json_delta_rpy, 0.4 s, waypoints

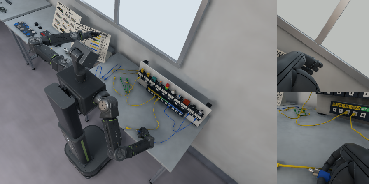R 263 -367 7, -16 57 -81, 94 34 5, 2, tips 14 28 90, 15 49 91, 5 37 53, -8 34 48, -18 35 43. L 507 402 386, 55 -79 -26, -82 -57 0, 81, tips 13 10 103, 18 -89 104, 3 -90 105, -11 -90 102, -24 -88 86. Base. Camera -327 -655 1390, 52 32 -79, 66 -74 13

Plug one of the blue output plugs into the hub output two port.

{"right": {"position": {"x": 43.7, "y": -11.4, "z": 62.7}, "rotation": {"roll": -1.3, "pitch": 2.5, "yaw": -6.6}, "grip": 0.00, "thumb": {"thumb_x": 1.5, "thumb_y": 9.9, "thumb_z": -4.3}, "index": {"index_x": 1.7, "index_y": -9.9, "index_z": -5.1}, "middle": {"middle_x": 0.0, "middle_y": 0.2, "middle_z": -0.1}, "ring": {"ring_x": 0.0, "ring_y": 1.1, "ring_z": -1.1}, "little": {"little_x": 0.3, "little_y": 0.2, "little_z": -0.3}}, "left": {"position": {"x": 0.1, "y": -0.1, "z": -0.1}, "rotation": {"roll": 0.0, "pitch": -0.1, "yaw": 0.0}, "thumb": {"thumb_x": 0.0, "thumb_y": -0.1, "thumb_z": 0.0}}}
